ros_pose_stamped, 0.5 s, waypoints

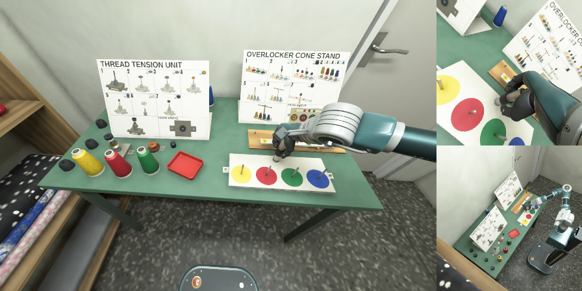R 480 -192 83, -1 -1 -100, 98 19 -1, 32, tips 15 23 124, 24 70 125, 6 70 125, -10 40 66, -21 39 60. Base. Head 3 49. Camera 130 0 494, 66 4 -75, 5 -100 0
pose: {position: {x: 0.4799, y: -0.1922, z: 0.0832}, orientation: {x: -0.636, y: -0.772, z: 0.005, w: 0.000}}
gripper: {position: 0.0320}
thumb: {thumb_x: 0.0149, thumb_y: 0.0230, thumb_z: 0.1241}
index: {index_x: 0.0239, index_y: 0.0698, index_z: 0.1251}
middle: {middle_x: 0.0064, middle_y: 0.0702, middle_z: 0.1250}
ring: {ring_x: -0.0101, ring_y: 0.0400, ring_z: 0.0662}
little: {little_x: -0.0215, little_y: 0.0387, little_z: 0.0595}
base: {forward: 0.0000, left: 0.0000, turn_left: 0.000}
head: {pan: 0.052, tilt: 0.853}

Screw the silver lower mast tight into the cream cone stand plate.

pose: {position: {x: 0.4813, y: -0.1928, z: 0.0833}, orientation: {x: -0.514, y: -0.858, z: -0.001, w: 0.003}}
gripper: {position: 0.0214}
thumb: {thumb_x: 0.0150, thumb_y: 0.0297, thumb_z: 0.1241}
index: {index_x: 0.0239, index_y: 0.0620, index_z: 0.1251}
middle: {middle_x: 0.0063, middle_y: 0.0690, middle_z: 0.1252}
ring: {ring_x: -0.0102, ring_y: 0.0401, ring_z: 0.0659}
little: {little_x: -0.0212, little_y: 0.0386, little_z: 0.0595}
base: {forward: 0.0001, left: 0.0000, turn_left: 0.000}
